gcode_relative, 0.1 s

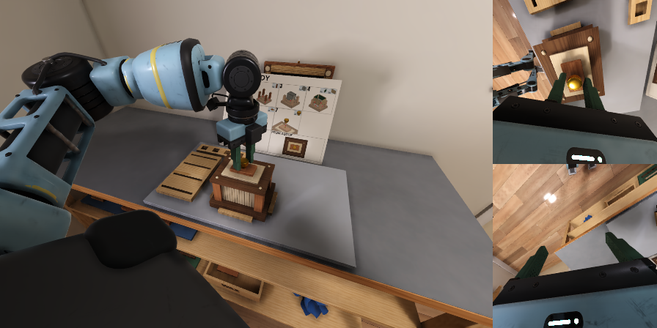R 401 -161 1140, 0 0 -100, 0 100 0, 110. L 472 302 992, 0 0 -100, 99 -12 0, 33. Head 40 39. Camera 190 55 1291, 59 50 -64, 64 -77 0

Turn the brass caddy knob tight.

T2 G91 G1 X0.0 Y0.0 Z0.0 A0.0 B0.0 C12.0 S33.1
